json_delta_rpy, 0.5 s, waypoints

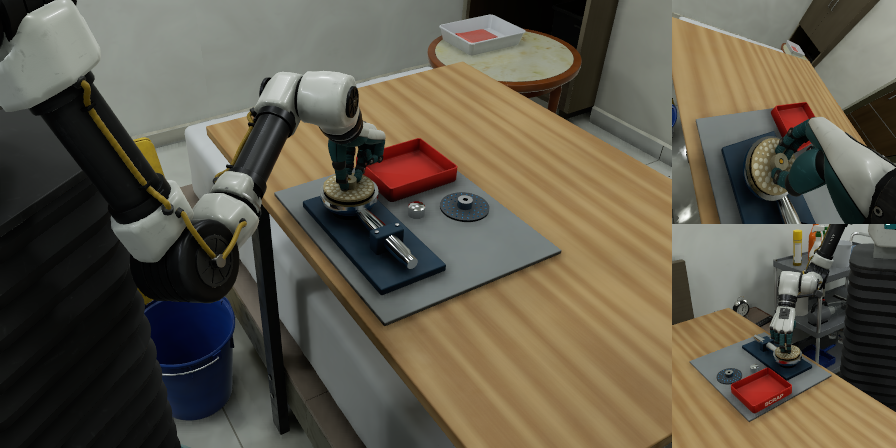R 458 -316 87, 0 0 -100, 100 4 0, 18, tips 15 29 124, 24 62 125, 6 62 125, -10 40 64, -21 39 57. Base. Camera -399 -722 696, 72 36 -60, 44 -90 -2

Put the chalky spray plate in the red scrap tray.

{"arm": {"position": {"x": 89.2, "y": -23.2, "z": 40.0}, "rotation": {"roll": -0.2, "pitch": 0.1, "yaw": 0.4}, "grip": 0.04, "thumb": {"thumb_x": 0.7, "thumb_y": 12.6, "thumb_z": -3.3}, "index": {"index_x": -1.0, "index_y": -5.7, "index_z": -1.7}, "middle": {"middle_x": -0.2, "middle_y": -6.7, "middle_z": -2.5}, "ring": {"ring_x": 0.1, "ring_y": -0.1, "ring_z": -4.8}, "little": {"little_x": 0.4, "little_y": 0.1, "little_z": -4.4}}, "base": {"forward": -0.2, "left": 0.1, "turn_left": 0.0}}
